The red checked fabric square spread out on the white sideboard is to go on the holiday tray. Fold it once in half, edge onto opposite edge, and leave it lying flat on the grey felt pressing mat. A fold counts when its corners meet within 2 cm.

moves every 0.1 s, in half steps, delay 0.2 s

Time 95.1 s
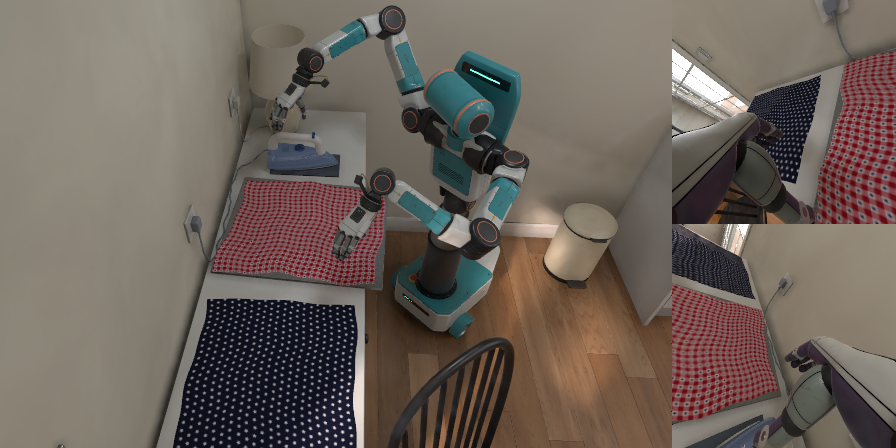C545 R469761626500600500427500432093t515490622i521603619m504605623r487605619l472601598e552697688 L519783504500600500573500568093t515510622i521397619m504395623r487394619l472398598e610767496

hold
R502496501 L502494501
R502486501e507478490 L502484501e496500507
R502474501e508460484 L502472501e495496511
R504464502e508450484 L502464501e496484513
R501456503e508450488 L502458501e496476513
R499448502499500502500e505452494 L501450503499500502500e495470515
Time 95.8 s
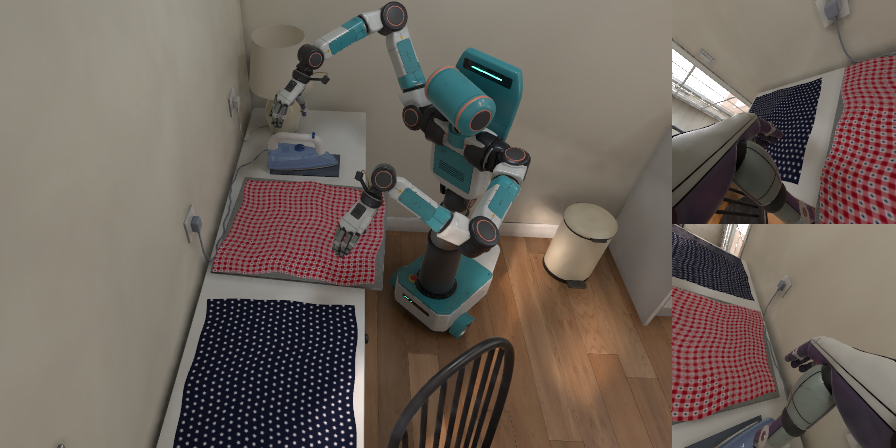C545 R469755626500600500427500432093t515490622i521603619m504605623r487605619l472601598e553690685 L520777504500600500573500568093t515510622i521397619m504395623r487394619l472398598e609765498

R500448500e505454498 L499448502e495466515
R502454501e503456499 L500454500e496466513
R502460501e500458500 L502460501e498468513
R500460500e498458499 L502460501e499466511
R500458500e498458499 L500458500e499464511
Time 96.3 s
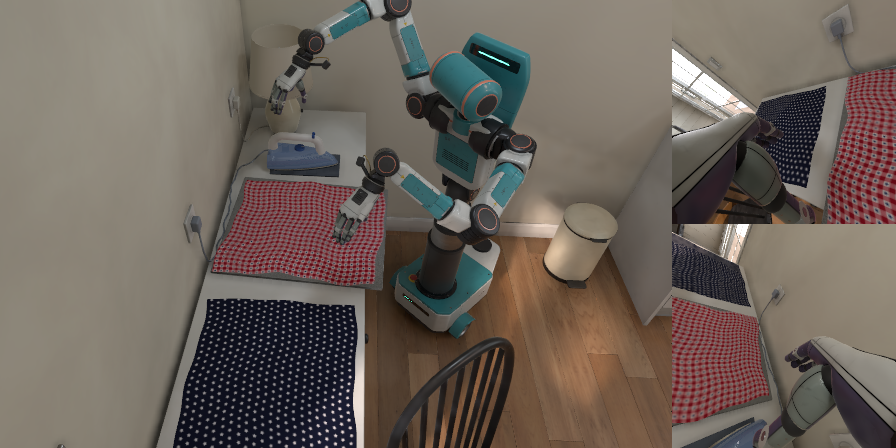C545 R469742627500600500427499432093t515490622i521603619m504605623r487605619l472601598e554677684 L520764504500600500573500568093t515510622i521397619m504395623r487394619l472398598e608756502

R500458500e500458500 L500458500e499464511
R500458500e500458500 L500458500e497464510
R502458501e501458498 L500458500e497464510
R502462501e498460499 L500462500e499468511
R501460498e498460499 L502460501e497466510
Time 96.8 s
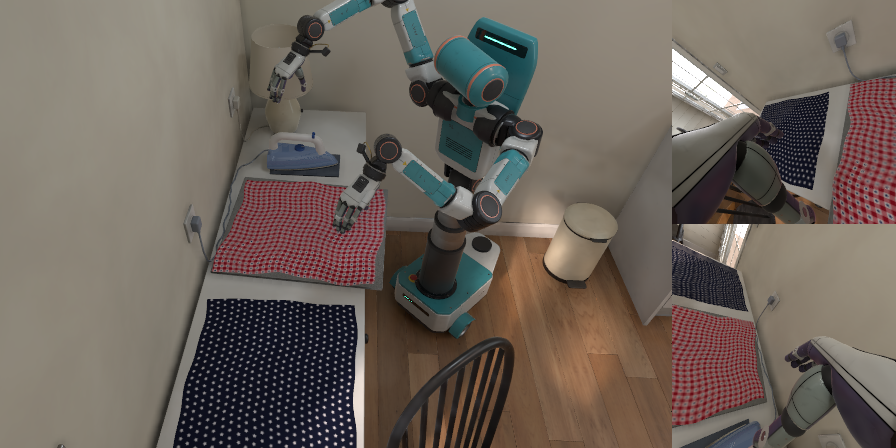C545 R469730627500600500427499432093t515490622i521603619m504605623r487605619l472601598e554665684 L519752504499600500573501568093t515510622i521397619m504395623r487394619l472398598e608745505

R500460500e498460499 L502462501e497466510
R500460500e498460499 L501462498e497466510
R500460500e498460499 L500462500e497466510
R500460500e499460497 L500460500e495468511
R500462500e499460497 L500462500501500498500e494472513
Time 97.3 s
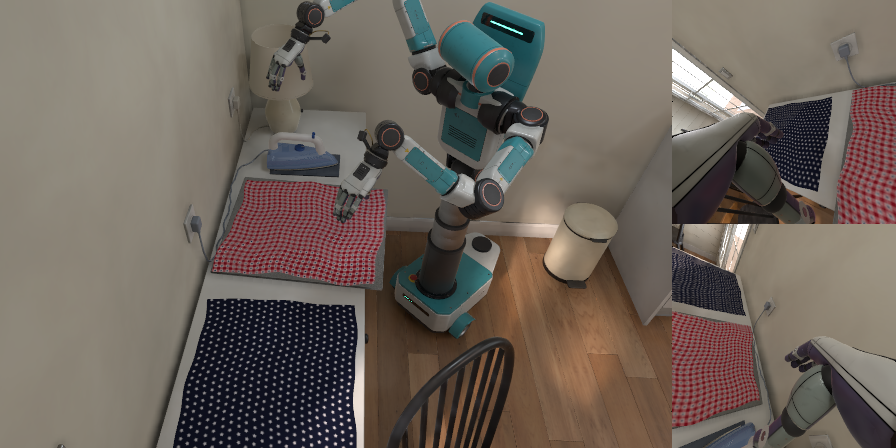C545 R469719626500600500427499432093t515490622i521603619m504605623r487605619l472601598e554654684 L519741504499600500573501568093t515510622i521397619m504395623r487394619l472398598e607736507

R500468500501500498500e496462498 L500468500e496474512
R500476500e496466500 L500476500e499480511
R500486500e497478501 L500488500e497494510
Le496506507
R502500501
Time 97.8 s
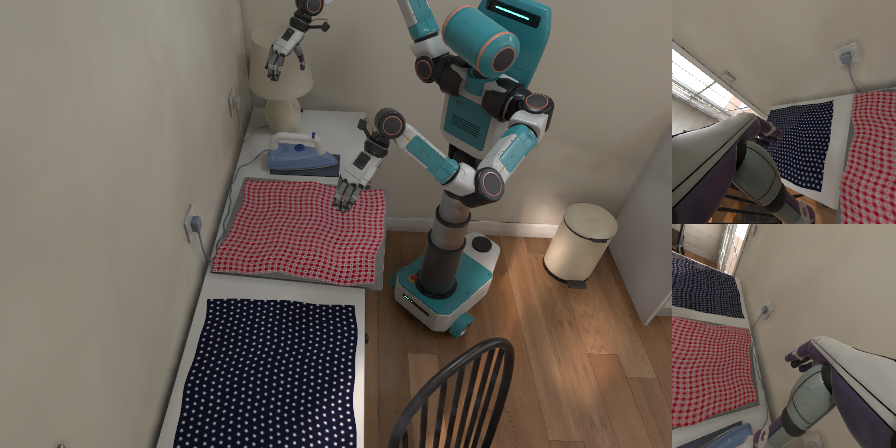C545 R468712626500600500427500432093t515490622i521603619m504605623r487605619l472601598e553644683 L519734504500600500573500568093t515510622i521397619m504395623r487394619l472398598e606730510

hold
hold
hold
hold
Li499500500m500513501r500505502l500501500
Li497500500m500537495r500526502l501514506
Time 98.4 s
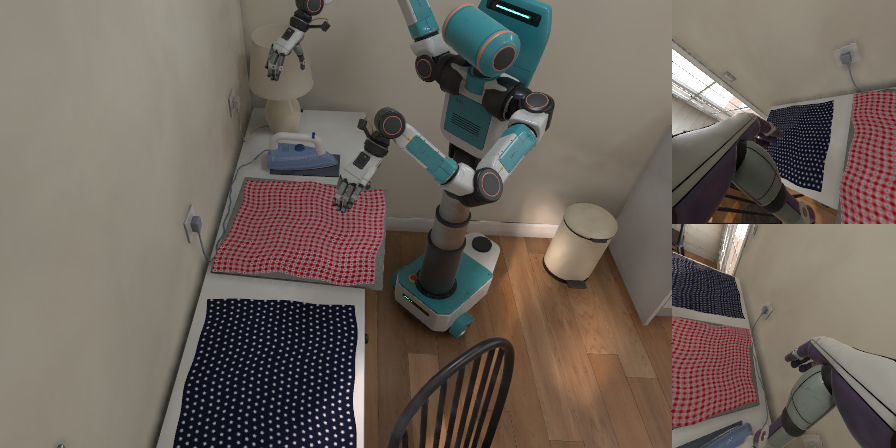C545 R469712626500600500427500432093t515490622i521603619m504605623r487605619l472601598e553644683 L519734504500600500573500568093t515510622i521397619m504395623r487394619l472398598e606731511

L502498501i495500500m501558477r501558487l504542504
Lm502550467r503563464l508559486
Lm502529471r504543459l509550468
Li499500500r503516475l506525473
Lm501504493r501503492l503507486
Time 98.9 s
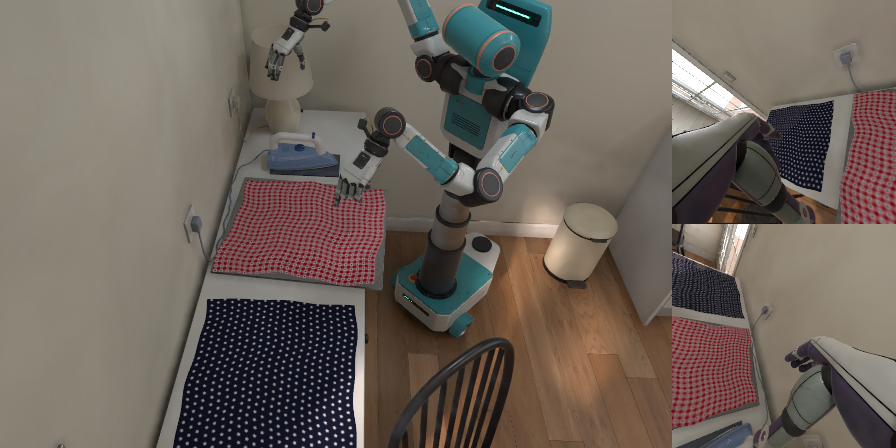C545 R469712626500600500427500432093t515490622i521603619m504605623r487605619l472601598e553644683 L519734504500600500573500568067t515510622i516397619m506460594r490465591l479459589e606731511

Lr500501497
Lt502489500i505510503r500501495l502501496
Lt502485500i505514504l501501497
Li506510503
Li503506502
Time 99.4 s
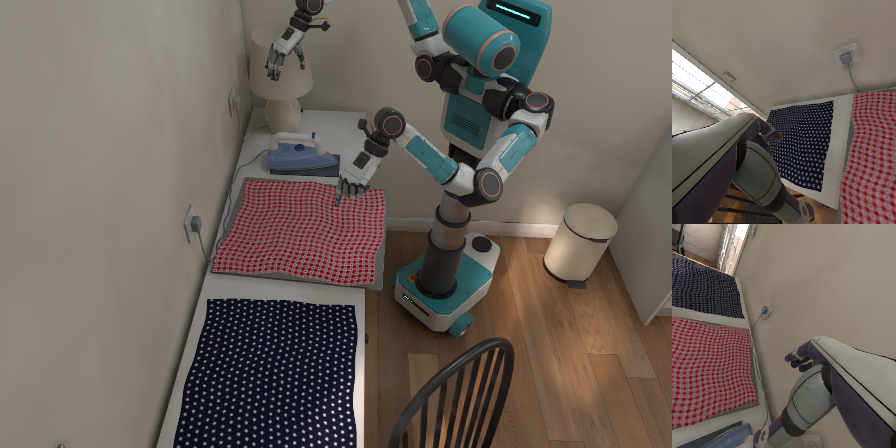C545 R469712626500600500427500432093t515490622i521603619m504605623r487605619l472601598e553644683 L519734504500600500573500568051t516501622i520405621m507464587r491469579l481467573e606731511

Li501507501
Li500509501
Li500509501
Li500507501
Li499507500
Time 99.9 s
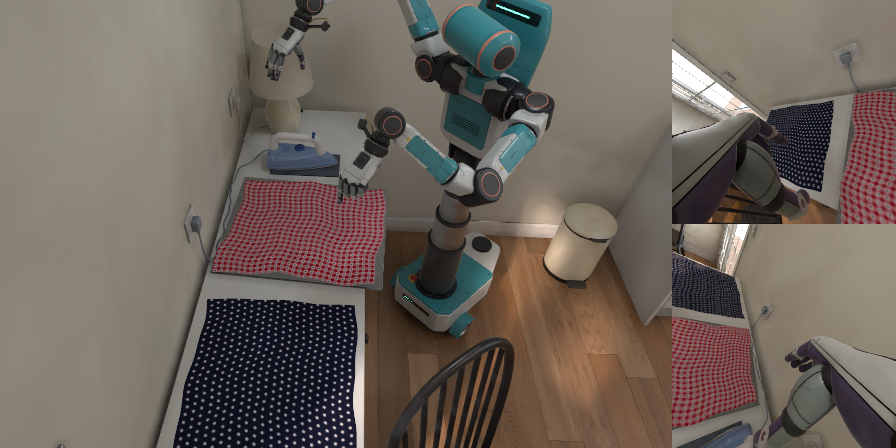C545 R469712626500600500427500432093t515490622i521603619m504605623r487605619l472601598e553644683 L519734504500600500573500568039t517495622i523418624m507464587r491469579l481468572e606731511

Li499510500
Li499509500
Li500507500
Li499509499
Li499510498
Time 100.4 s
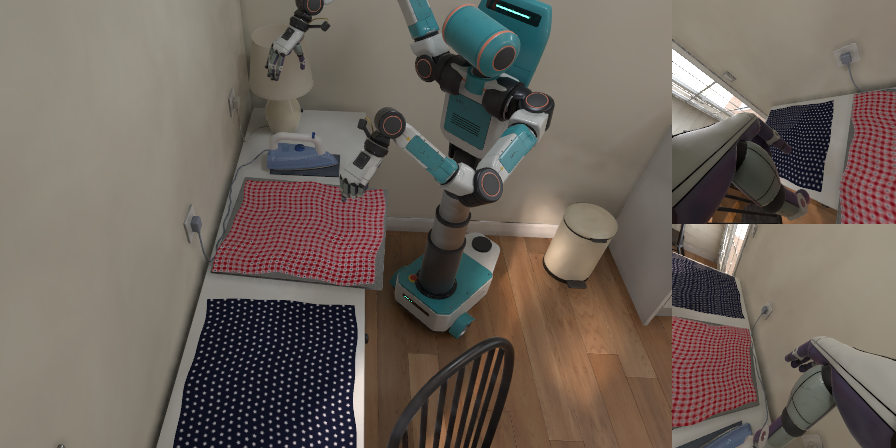C545 R469712626500600500427500432093t515490622i521603619m504605623r487605619l472601598e553644683 L519734504500600500573500568032t517495622i522431624m507464587r491469579l481468572e606731511

Ri498500500m500487501r500495501l500499500
Ri496500500m500463495r500474502l501486506 Li500504499
Ri495500500m501442477r501442487l504458504 Li500503500
Rm502450467r503438465l508441486 Li500503500
Rm502471471r504458462l508450469 Li501500500
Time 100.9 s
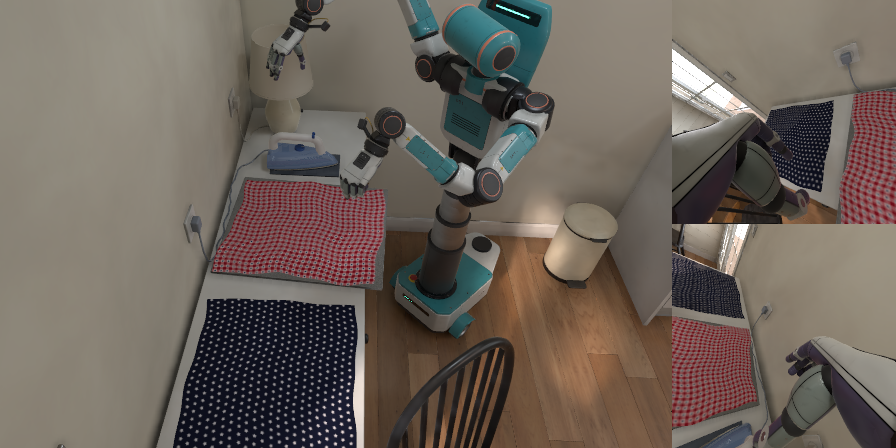C545 R469712626500600500427500432080t515490622i517603619m504566617r487574621l473583605e553644683 L519734504500600500573500568027t517495622i521441622m507464587r491469579l481468572e606731511

Rr503484472l506474470
Rm501496493l503492483 Li500498500
Rr500499495
Rt502511500i505490503r500499500l501500501
Rt502515500i505486504
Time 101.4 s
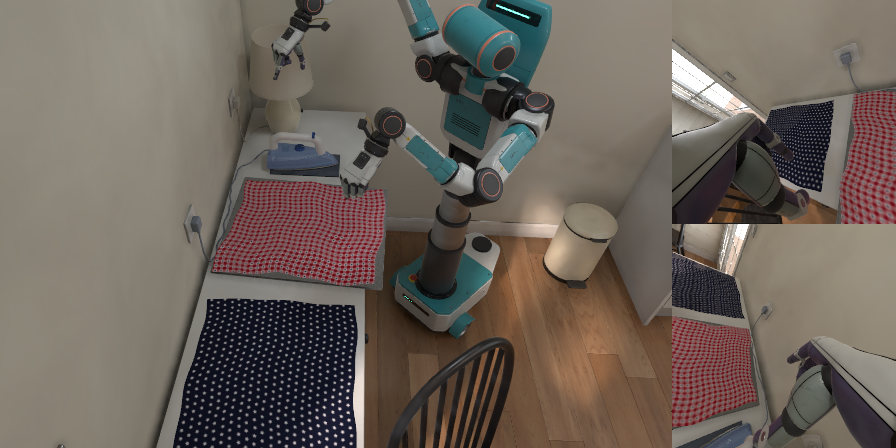C545 R469712626500600500427500432065t515490622i516603619m507536587r491532580l481533573e553644683 L519734504500600500573500568027t517495622i521441622m507464587r491469579l481468572e606731511

Ri506491503
Ri503494502
Ri501493501
Ri500490501
Ri500491501
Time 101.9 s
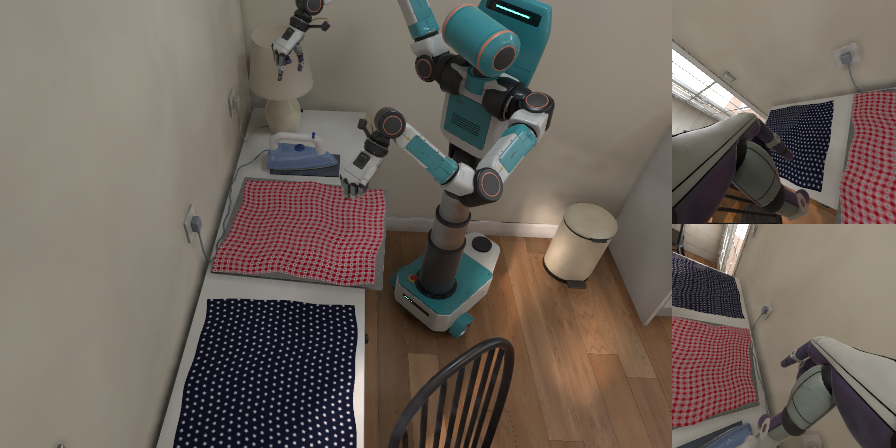C545 R469712626500600500427500432043t517505622i523588623m507536587r491532582l481533574e553644683 L519734504500600500573500568027t517495622i521441622m507464587r491469579l481468572e606731511

Ri500494501
Ri499494500
Ri499491500
Ri499491500
Ri500493500
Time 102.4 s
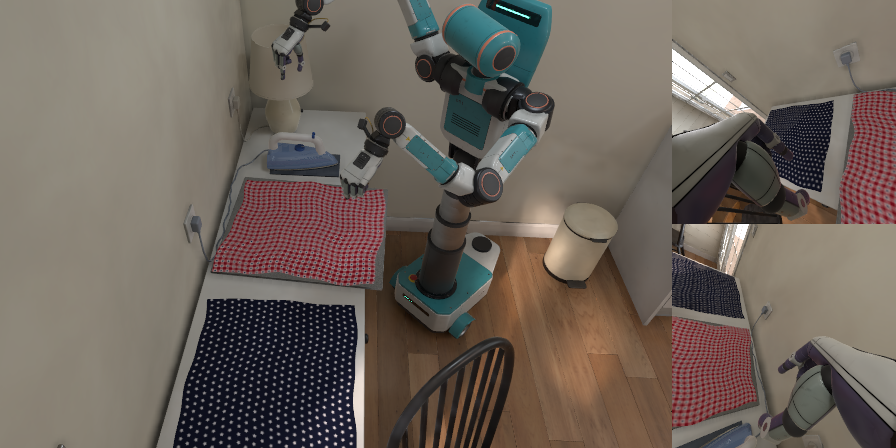C545 R469712626500600500427500432036t517505622i522575624m507536587r491532582l481533574e553644683 L519734504500600500573500568027t517495622i521441622m507464587r491469579l481468572e606731511

Ri499491499
R505500498i499490499 L502500501500504500500
R516504495500498500500i499491499 L504502502500512500500
R530508490500494500500i500495499 L507506504500520500500
R538510487500492500500e513502518 L510508507500528500500
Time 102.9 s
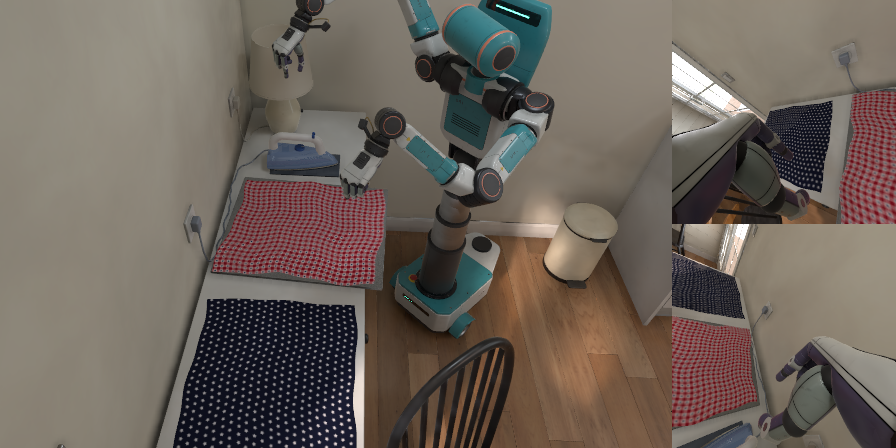C545 R470713626501600500427500431028t517505622i521561622m507536587r491532582l481533574e554644683 L519734504500600500576500565027t517495622i521441622m507464587r491469579l481468572e607732510

R543512486500492500500e514504521 L509510509500534500500
R543514486500492500500e514502516 L510510507500534500500
R543514486500490500500e513500513 L511510505500534500500
R544514484500490500500e513500513 L510512507500534500500
R543516486500492500500e512502513 L510514507500534500500
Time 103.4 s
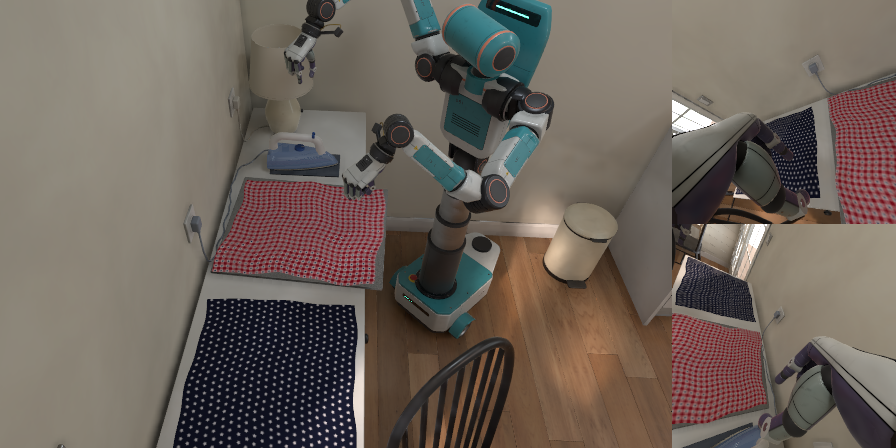C545 R481716622500600500433500426027t517505622i521559622m507536587r491532582l481533574e558644688 L522737506500600499592500539027t517495622i521441622m507464587r491469579l481468572e612735508

R542516487500492500500e511502510 L508512506500534500500
R543518486500492500500e509502509 L508514506502534501500
R541520485500492500500 L510516507502534501500
R540522487501490498500 L510516507500534500500
R542524487501492498500 L510516507500532500500
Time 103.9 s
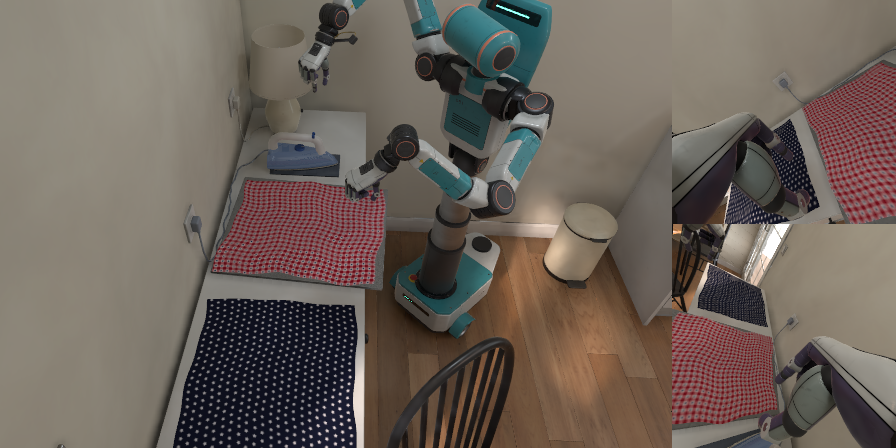C545 R493722617500600500439500421027t517505622i521559622m507536587r491532582l481533574e561644690 L524741508500600500600500507027t517495622i521441622m507464587r491469579l481468572e616739506

R542526487498492499500e503502508 L508520506500532500500
R541526485498492499500e497506510 L509522504500534500500
R540528487500490500500e496504503 L508522506501534498500
R539532488500490500500e496500498 L508524506501534498500
R538534486500492500500e494500495 L510526507500534500500
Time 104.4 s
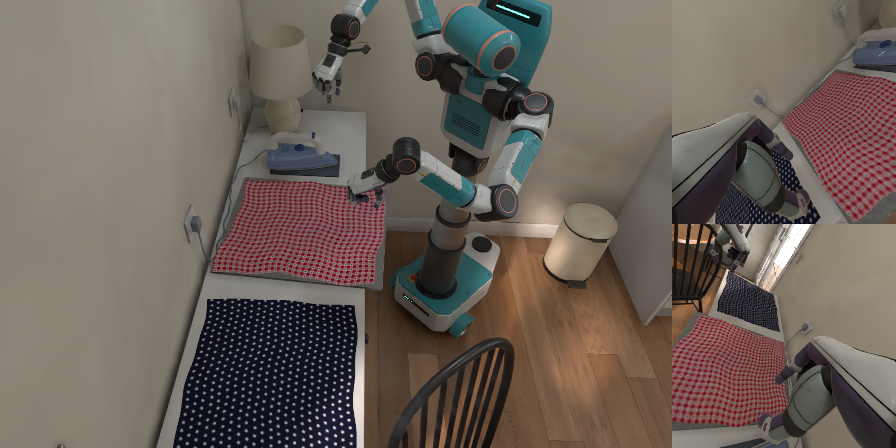C545 R504729614500600500446501416027t517505622i521559622m507536587r491532582l481533574e562644691 L527747509500600499597499474027t517495622i521441622m507464587r491469579l481468572e618741506

R538536487500492500500 L510528507500534500500
R537538489501490498500 L508530506500534500500
R535542488500490496500 L507530508500534500500
R536546487501490494500 L508534506500532500500
R536550487504488491500 L508538506500532500500
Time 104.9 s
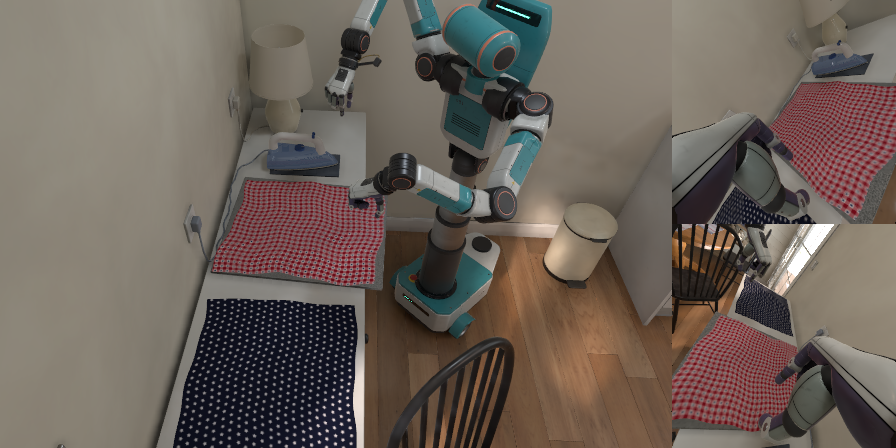C545 R515740610502600501454501411027t517505622i521559622m507536587r491532582l481533574e559644687 L529755511500600499583499444027t517495622i521441622m507464587r491469579l481468572e618744507

R536554487505484485500e449512472 L508542506501534498500
R536562487504484482500e436522470 L506548505501534498500
R536574487504484482500e429528462 L507556508500534500500
R539582484504484484500 L508562506500534500500
R539586484503484486500 L509566504498532499500
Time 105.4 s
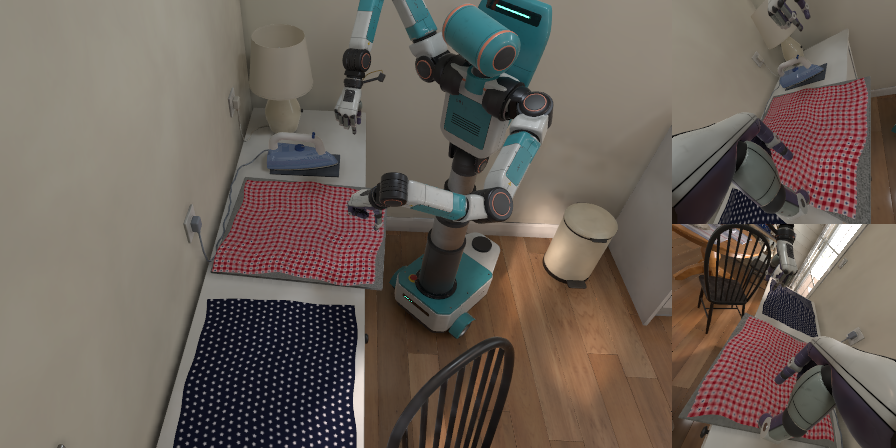C545 R525757606515599507468511406027t517505622i521559622m507536587r491532582l481533574e544648678 L531768513500600499560499420027t517495622i521441622m507464587r491469579l481468572e616747510

R536588487499486488500 L508568506498532499500
R535590488496490494500 L508570506500530500500
R535590488495492497500e428568451 L508570506500530500500
R537590489493494501500e430582461 L508570506500530500500
R533592492493496505500e435592461 L508568506500528500500
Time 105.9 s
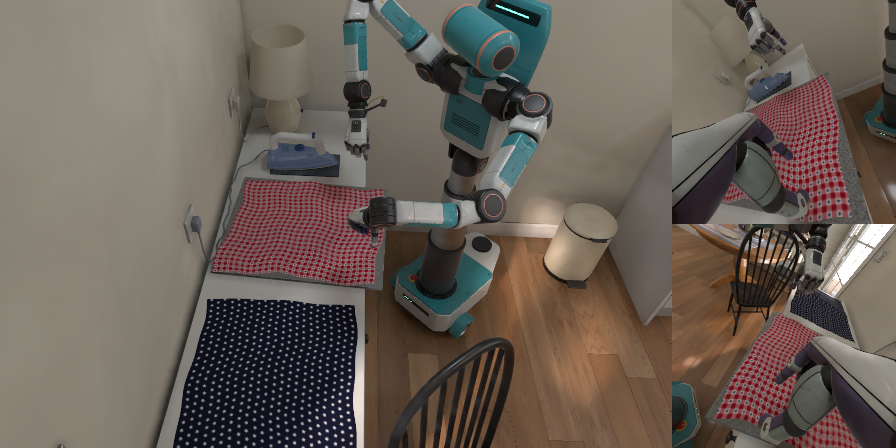C545 R536782602523597508481513403027t517505622i521559622m507536587r491532582l481533574e522663663 L533788514500600499533499406027t517495622i521441622m507464587r491469579l481468572e613752514

R530586493493498510500e443598467 L505564507500526500500
R529574492492500512500e454596479 L507558504498524499500
R523560494494502513500e467586486 L505546503498520499500
R519546498496502512500e478570487 L505536503500514500500
R513530497497502510500e485546490 L503522504500510500500
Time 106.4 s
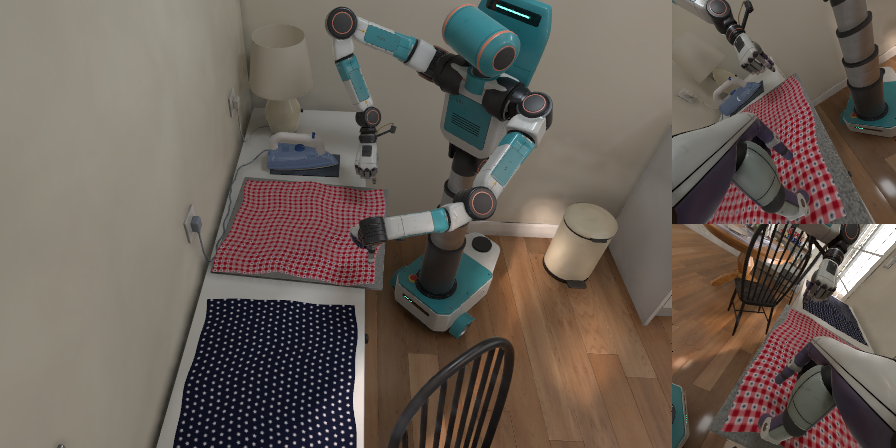C545 R544804600514599503482506402027t517505622i521559622m507536587r491532582l481533574e508688654 L535805516500600499510499400027t517495622i521441622m507464587r491469579l481468572e608753519

R505514498 L502510501
hold
hold
hold
hold
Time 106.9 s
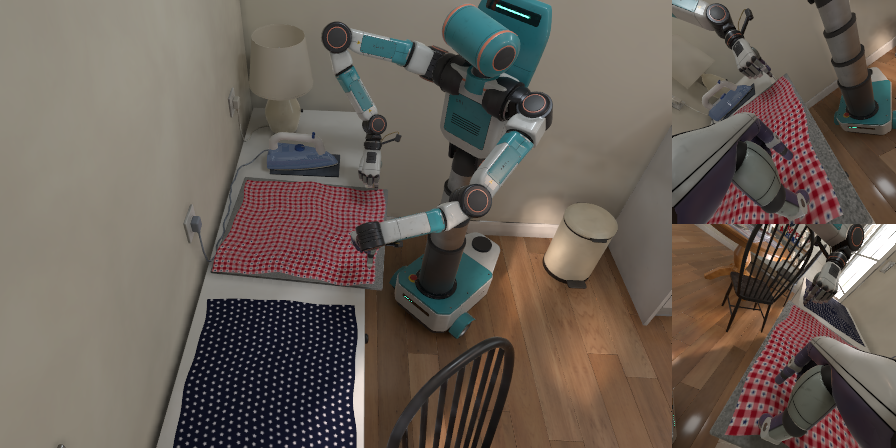C545 R545808599510599502481504402027t517505622i521559622m507536587r491532582l481533574e506694653 L535808516500600499505499400027t517495622i521441622m507464587r491469579l481468572e606753520

R517490497498488490500 L508488493
R530482495497478483500 L513480487
R520484496496484489500 L510486489
R507494499 L504494496
hold
hold
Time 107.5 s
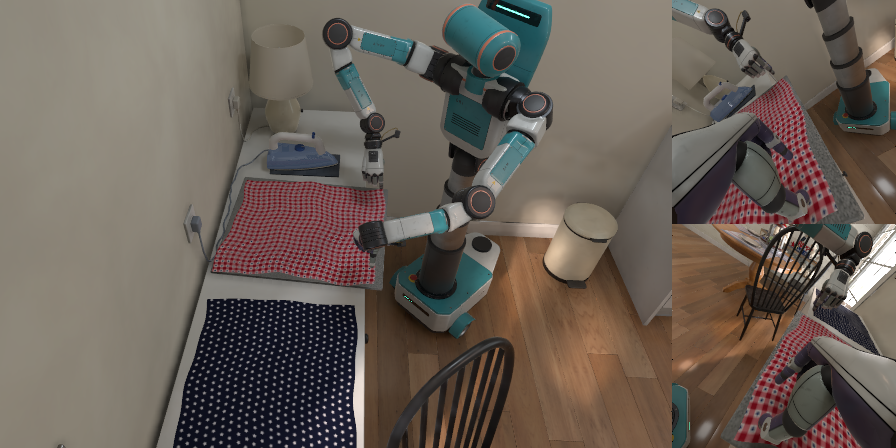C545 R549806598517598501492503400027t517505622i521559622m507536587r491532582l481533574e507693657 L537806514500600499505499400027t517495622i521441622m507464587r491469579l481468572e608753518

R500500500 L500502500
R500510500e497530537 L500512500e497518505
R500526500e498566566 L500526500e497544510
R501540503501500498500e500584567 L501542503e496560512
R503546504e501586556 L501546503e495560511
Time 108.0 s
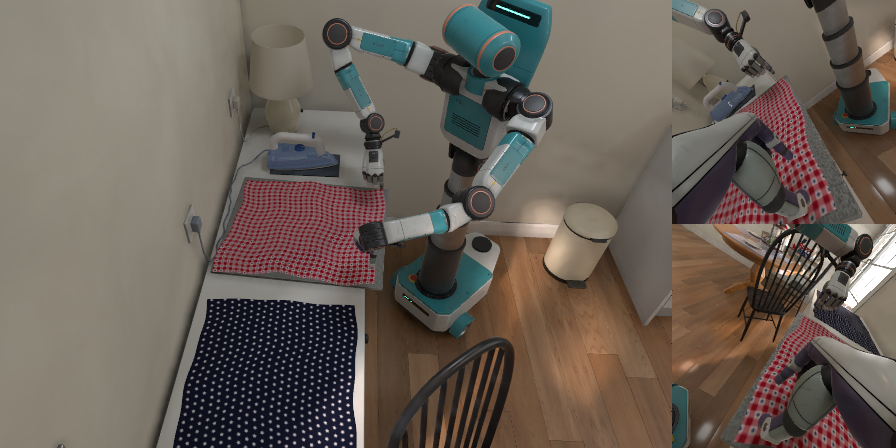C545 R549808598517598501491503400027t517505622i521559622m507536587r491532582l481533574e506701664 L537808514500600499505499400027t517495622i521441622m507464587r491469579l481468572e607758519

R502546501e502582546 L500544500e496556509
R501536498e504568538 L501536498e498554504
R500520500e506548532 L503520499e501546503
Re505524521 Le499522502
hold
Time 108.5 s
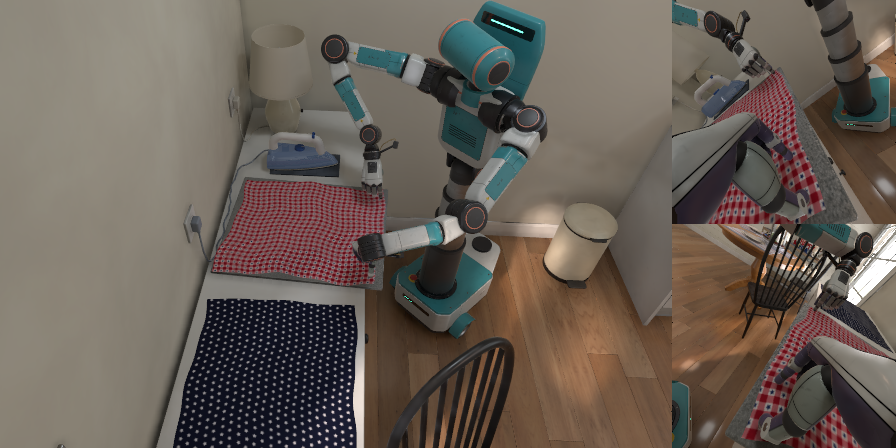C545 R549819599518598502492504400027t517505622i521559622m507536587r491532582l481533574e507721676 L537819514500600499505499400027t517495622i521441622m507464587r491469579l481468572e607773521

L499498502
hold
hold
R500502500 L500502500
R500508500499500502500 L500508500498500499500
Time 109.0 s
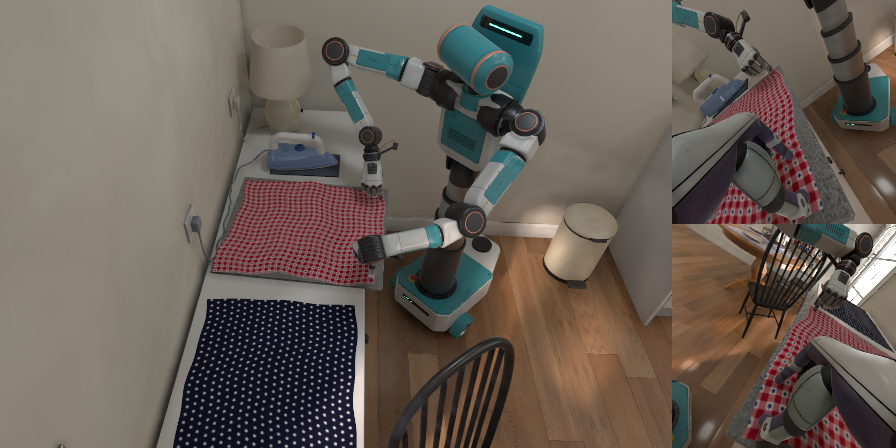C545 R549820599518598502492503400027t517505622i521559622m507536587r491532582l481533574e508721677 L537819514500600499505499400027t517495622i521441622m507464587r491469579l481468572e607773522

R500512500 L500514500
R500510500 L500512500
R500506500 L502510501
R500506500 L502508501
R500506500 L500508500
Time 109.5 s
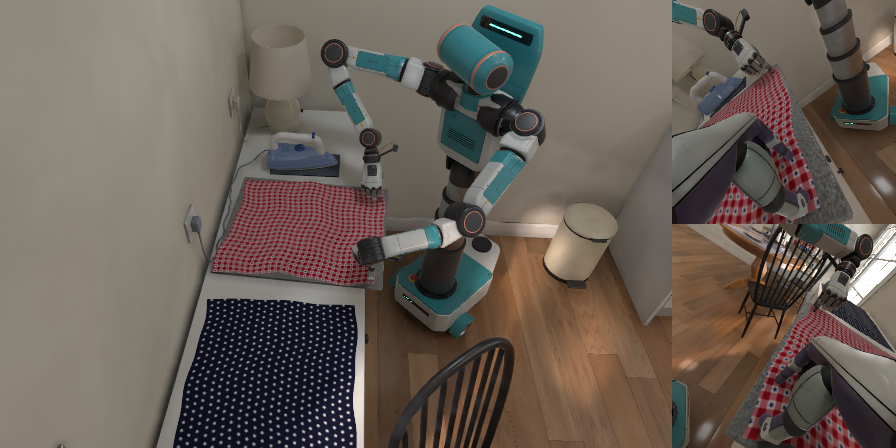C545 R549822598517598501492503400027t517505622i521559622m507536587r491532582l481533574e507721674 L537822514500600498505498400027t517495622i521441622m507464587r491469579l481468572e606773522

R500504500 L500510500
R500504500t499500500
R500506500t497500500
Rt495500500
Rt494501500
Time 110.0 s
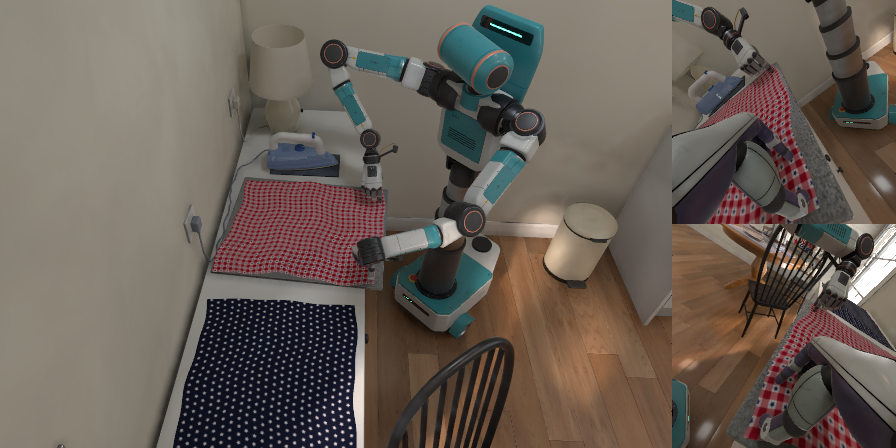C545 R549823598517598502492503400028t517505622i521559622m507536587r491532582l481533574e506719670 L537823514500600497505497400027t517495622i521441622m507464587r491469579l481468572e606773522

Rt492501500
Rt491502500
hold
R497506501497500501500t492501500
R495506502495500502500
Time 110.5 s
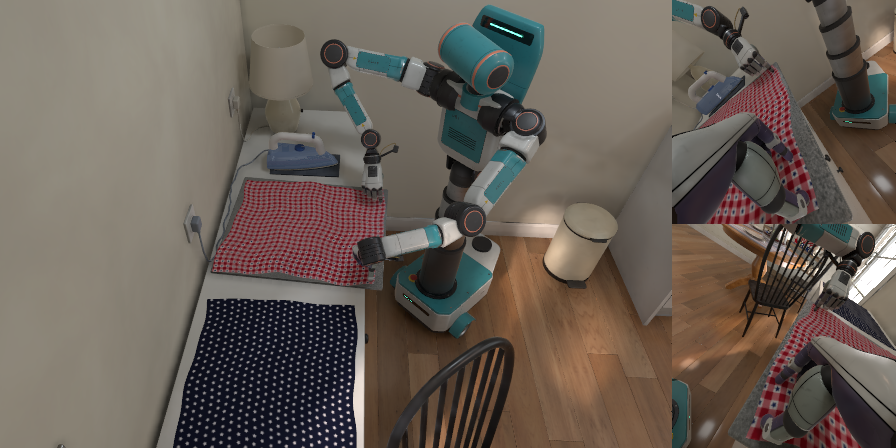C545 R550823598518598502492504400027t514506622i521559622m507536587r491532582l481533574e506719669 L537823514500600497505497400027t516495622i521442622m507464587r491469579l481468572e606773523

Rt492500499
R500500500503500499500 L498500499500500500500
R501502498503500499500t492499498
Rt502499500
Rt508500501 L504500502
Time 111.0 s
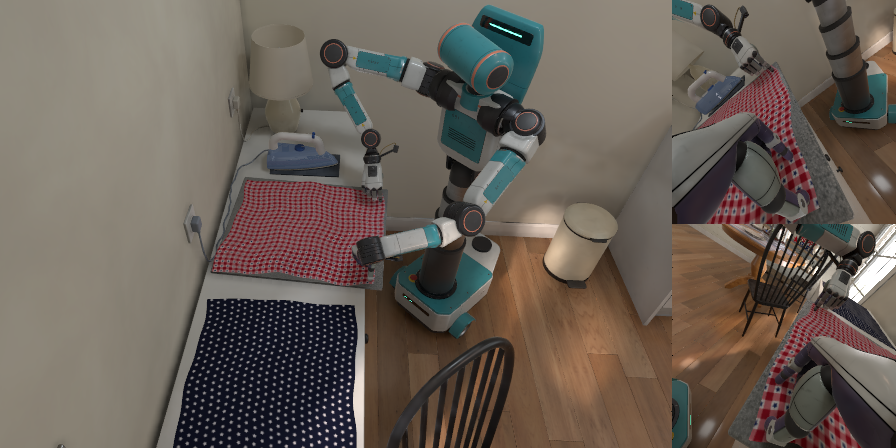C545 R550823598518598503491505401027t507505621i521559622m507536587r491532582l481533574e505718668 L536823514500600497505497400027t517495622i521441622m507464587r491469579l481468572e606773522

Rt509500501
Rt507501501 L503502499
R502502501 L500506500503500499500
R500504500 L500510500504500500500
R500506500t500501500 L500512500
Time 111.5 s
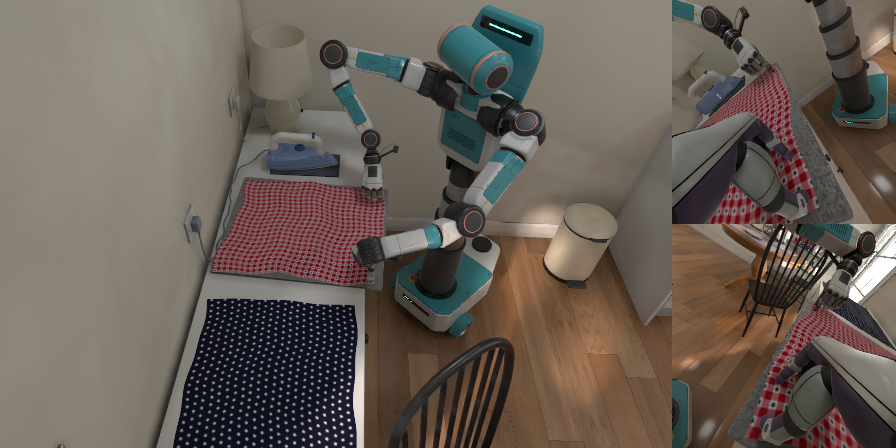C545 R550823598518598502491504400027t516505622i521559622m507536587r491532582l481533574e505719668 L536823514500600498505498400027t517495622i521441622m507464587r491469579l481468572e606773522

R500506500t498501500 L503512499
Rt497500499
Rt495500499 L503510499
Rt494500498
Rt493501499
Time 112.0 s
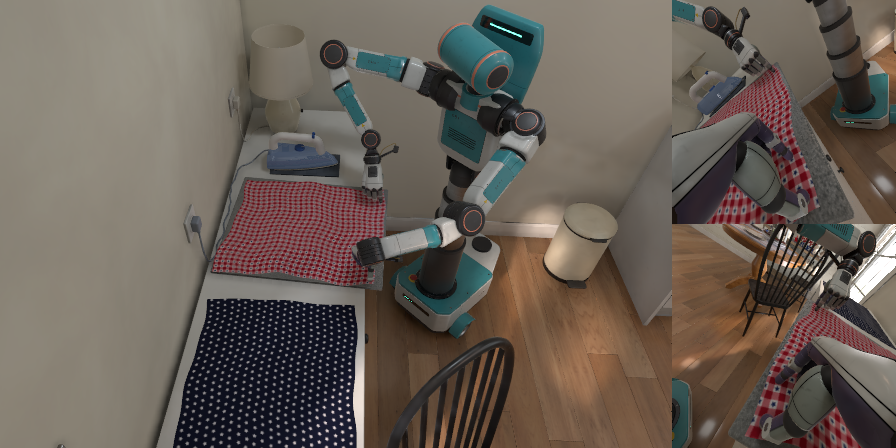C545 R550823598518598503491504400027t515505622i521558622m507536587r491532582l481533574e505719668 L536823514500600498505498400027t517495622i521441622m507464587r491469579l481468572e606773522

Rt494501500
Rt496502501
Rt498503501 L502510501504500500500
R497506501497500501500t499503501 L502510501507500499500
R497506501495500502500t499501501
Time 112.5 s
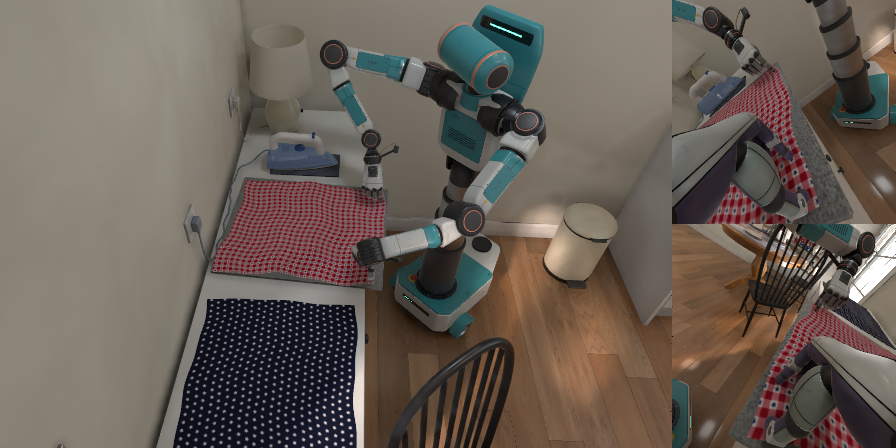C545 R550823598518598503491504400026t509507622i521559622m507536587r491532582l481533574e505719668 L536823514500600498505498400027t517495622i521441622m507464587r491469579l481468572e606773522

Rt499500501 L502510501
Rt500499500 L503510499504500500500
R498500499500500500500t500497499 L498500499500500500500
Rt500493499
Rt502495498
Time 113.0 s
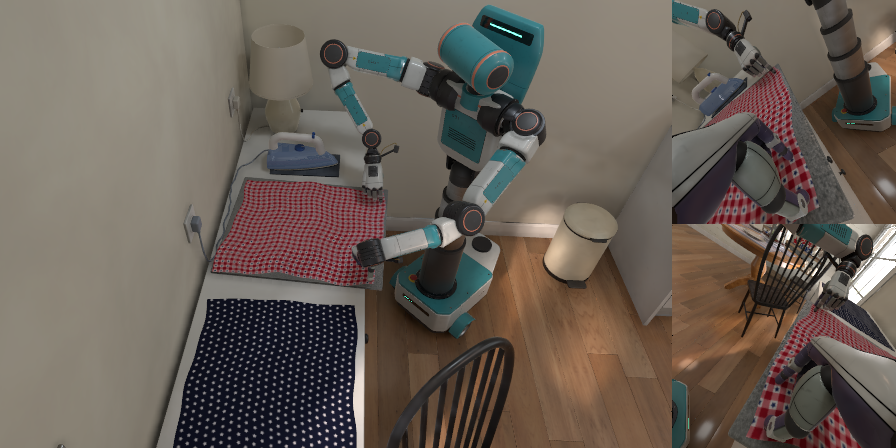C545 R550822598517599503491504400026t510506622i521559622m507536587r491532582l481533574e505718667 L536823514500600499505499400027t517495622i521441622m507464587r491469579l481468572e605773522

Rt505500500
Rt506503500
hold
hold
Rt501500501
